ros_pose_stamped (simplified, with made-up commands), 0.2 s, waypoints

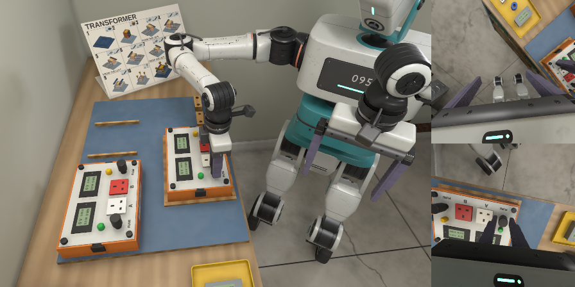R 394 -283 105, 0 0 -100, 79 62 0, 35. L 440 22 293, 0 0 -100, 0 -100 0, 128. Base. Camera 890 -56 771, -63 -29 -72, -45 89 4
right_pose: {position: {x: 0.3935, y: -0.2828, z: 0.1051}, orientation: {x: -0.438, y: -0.899, z: 0.000, w: 0.002}}
right_gripper: {position: 0.0347}
left_pose: {position: {x: 0.4396, y: 0.0218, z: 0.2932}, orientation: {x: 1.000, y: 0.001, z: 0.001, w: 0.000}}
left_gripper: {position: 0.1280}
base: {forward: 0.0000, left: 0.0000, turn_left: 0.000}

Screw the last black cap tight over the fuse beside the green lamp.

right_pose: {position: {x: 0.3936, y: -0.2828, z: 0.1050}, orientation: {x: -0.442, y: -0.897, z: 0.000, w: 0.002}}
right_gripper: {position: 0.0127}
left_pose: {position: {x: 0.4396, y: 0.0217, z: 0.2933}, orientation: {x: 1.000, y: 0.001, z: 0.001, w: 0.000}}
